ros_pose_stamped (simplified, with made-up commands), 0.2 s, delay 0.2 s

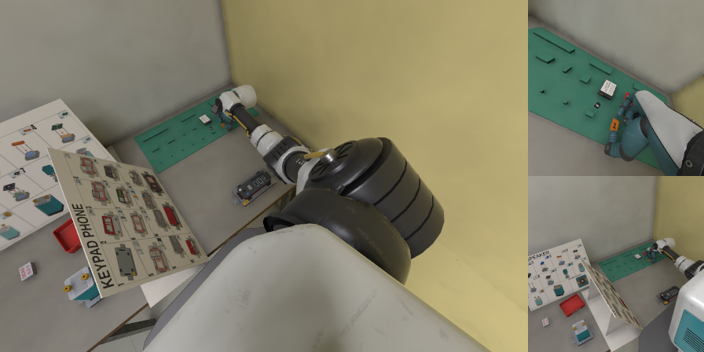R 578 -431 12, 5 19 -98, 98 -21 1, 17, tips 17 24 107, 17 69 108, 6 43 74, -10 40 66, -21 39 59. Base. Head -50 60. Camera 35 -56 684, 32 -38 -87, -76 -64 0
pose: {position: {x: 0.5784, y: -0.4308, z: 0.0123}, orientation: {x: -0.775, y: -0.625, z: -0.077, w: 0.058}}
gripper: {position: 0.0175}
thumb: {thumb_x: 0.0172, thumb_y: 0.0240, thumb_z: 0.1067}
index: {index_x: 0.0171, index_y: 0.0694, index_z: 0.1081}
middle: {middle_x: 0.0062, middle_y: 0.0434, middle_z: 0.0741}
ring: {ring_x: -0.0097, ring_y: 0.0399, ring_z: 0.0659}
little: {little_x: -0.0213, little_y: 0.0395, little_z: 0.0591}
base: {forward: 0.0000, left: 0.0000, turn_left: 0.000}
head: {pan: -0.871, tilt: 1.046}

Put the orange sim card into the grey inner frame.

pose: {position: {x: 0.5770, y: -0.4308, z: 0.0136}, orientation: {x: -0.775, y: -0.625, z: -0.077, w: 0.057}}
index: {index_x: 0.0171, index_y: 0.0695, index_z: 0.1081}
middle: {middle_x: 0.0062, middle_y: 0.0435, middle_z: 0.0738}
ring: {ring_x: -0.0098, ring_y: 0.0398, ring_z: 0.0659}
little: {little_x: -0.0210, little_y: 0.0395, little_z: 0.0591}
base: {forward: 0.0000, left: 0.0000, turn_left: -0.001}
head: {pan: -0.871, tilt: 1.045}
